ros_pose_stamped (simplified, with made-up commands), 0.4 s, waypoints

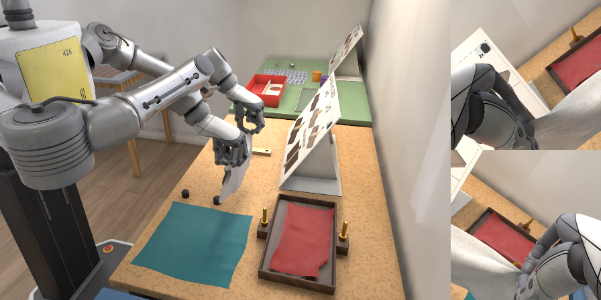R 614 -35 186, 5 1 -100, 100 -3 5, 0, tips 18 43 122, 20 58 122, 7 49 67, -12 46 60. L 619 158 185, 5 0 -100, -100 3 -5, 0, tips 19 -44 122, 19 -59 123, 7 -49 68, -11 -46 60. Base. Camera 809 -685 627, -26 82 -50, 96 29 -3
right_pose: {position: {x: 0.6143, y: -0.0349, z: 0.1863}, orientation: {x: 0.717, y: 0.697, z: 0.021, w: 0.016}}
right_gripper: {position: 0.0000}
right_thumb: {thumb_x: 0.0184, thumb_y: 0.0429, thumb_z: 0.1216}
right_index: {index_x: 0.0196, index_y: 0.0579, index_z: 0.1224}
right_middle: {middle_x: 0.0069, middle_y: 0.0488, middle_z: 0.0675}
right_ring: {ring_x: -0.0115, ring_y: 0.0465, ring_z: 0.0600}
left_pose: {position: {x: 0.6190, y: 0.1580, z: 0.1848}, orientation: {x: -0.697, y: 0.716, z: -0.017, w: 0.017}}
left_gripper: {position: 0.0000}
left_thumb: {thumb_x: 0.0186, thumb_y: -0.0442, thumb_z: 0.1220}
left_index: {index_x: 0.0192, index_y: -0.0594, index_z: 0.1228}
left_middle: {middle_x: 0.0071, middle_y: -0.0487, middle_z: 0.0676}
left_ring: {ring_x: -0.0108, ring_y: -0.0463, ring_z: 0.0599}
base: {forward: 0.0000, left: 0.0000, turn_left: 0.000}

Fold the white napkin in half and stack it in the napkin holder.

right_pose: {position: {x: 0.6616, y: -0.1129, z: 0.2049}, orientation: {x: 0.711, y: 0.702, z: 0.033, w: 0.030}}
right_thumb: {thumb_x: 0.0194, thumb_y: 0.0549, thumb_z: 0.1167}
right_index: {index_x: 0.0216, index_y: 0.0476, index_z: 0.1169}
right_middle: {middle_x: 0.0068, middle_y: 0.0482, middle_z: 0.0682}
right_ring: {ring_x: -0.0115, ring_y: 0.0463, ring_z: 0.0602}
left_pose: {position: {x: 0.6623, y: 0.0807, z: 0.2042}, orientation: {x: -0.700, y: 0.713, z: -0.031, w: 0.028}}
left_thumb: {thumb_x: 0.0197, thumb_y: -0.0573, thumb_z: 0.1158}
left_index: {index_x: 0.0211, index_y: -0.0477, index_z: 0.1174}
left_middle: {middle_x: 0.0071, middle_y: -0.0481, middle_z: 0.0679}
left_ring: {ring_x: -0.0108, ring_y: -0.0462, ring_z: 0.0602}
base: {forward: 0.0000, left: -0.0001, turn_left: -0.001}
